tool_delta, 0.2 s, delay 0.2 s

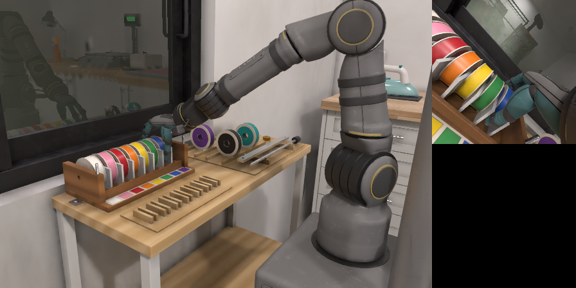R -148 276 837, -30 93 20, -76 -36 55, 70, tips 13 -1 105, 17 82 106, 3 81 106. Base. Camera 322, 1 30 95, 100 -2 0

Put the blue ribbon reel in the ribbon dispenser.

R500500486500500500505t500497500i500501500m500502500 B500500500
